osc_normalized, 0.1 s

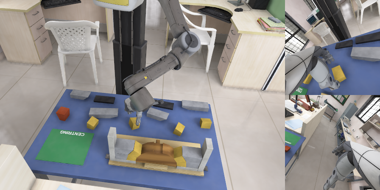R 488 -376 495, 0 0 -100, 100 0 0, 104, tips 9 -10 133, 25 112 135, 7 113 135, -11 113 131. L 521 333 67, 0 0 -100, 68 74 0, 69, tips 12 -8 134, 25 -93 135, 7 -93 136, -11 -44 71. Base. Camera 1141 606 799, -70 -27 -66, -39 92 4

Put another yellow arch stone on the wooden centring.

[0.000, 0.000, 0.000, 0.000, 0.000, 0.000, -1.00, 0.000, 0.000, 0.000, 0.000, 0.000, 0.000, 0.000, 0.000, 0.000, 0.000, 0.000, 0.000, 0.001, -0.001, -0.029, 0.000, 0.000, 0.000, -0.12, 0.003, -0.020, 0.000, 0.000, 0.020, 0.000, 0.000, 0.023, 0.000, 0.000, 0.000, 0.000, 0.000, 0.000, 0.000]
